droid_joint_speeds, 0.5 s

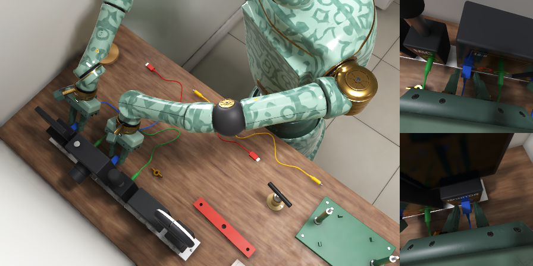R joints 105 27 -118 65 -102 39 -163, 738 -201 68, 57 18 -81, 30 -95 0, 31. L joints 103 -14 -121 47 -126 76 -112, 678 -34 67, 56 19 -81, 30 -95 -1, 31. Torso joints 255. Base. Camera 644 490 1268, -17 -35 -92, -85 52 -4

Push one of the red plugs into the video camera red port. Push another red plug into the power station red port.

[0.22, 0.16, -0.10, 0.40, -0.27, 0.09, 0.41, 0.72, 0.20, 0.09, 0.01, 0.39, -0.01, 0.17, 0.22, 0.72, 0.000, 0.000, 0.000, 0.000]
